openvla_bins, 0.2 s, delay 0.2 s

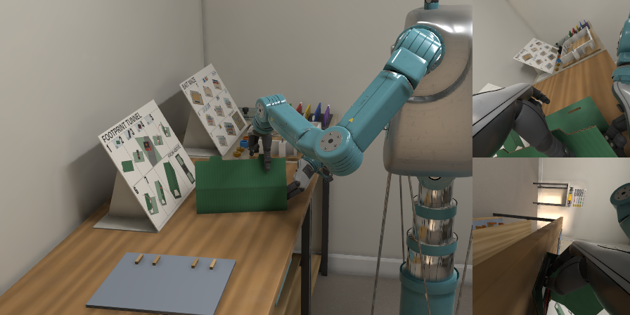R 123 123 1893, -78 61 16, -5 20 -98, 0, tips 12 40 124, 16 58 125, 7 43 73. L 67 5 1889, -1 92 40, 38 37 -85, 71, tips 14 13 122, 16 -103 124, 6 -44 74. Base. Camera 733, -3 -95 -32

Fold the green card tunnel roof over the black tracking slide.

128 128 128 128 128 128 0 128 128 128 128 128 128 128 128 128 128 141 142 101 129 118 146 129 126 128 128 128 128 128 128 128 128 128 128
